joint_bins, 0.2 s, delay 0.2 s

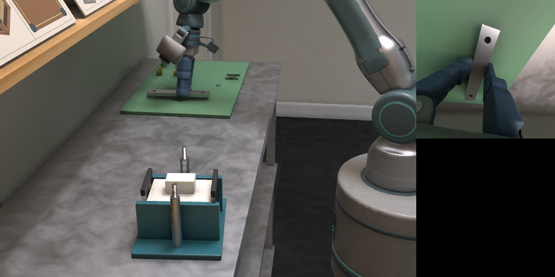R joints 7 30 87 13 61 -30, 631 -29 36, 6 18 -98, -30 94 16, 27. Torso joints 16. Base. Camera -118 1297 574, 41 -81 -41, -90 -44 -2

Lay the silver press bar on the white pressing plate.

117 115 141 124 122 153 55 128 128 128 128
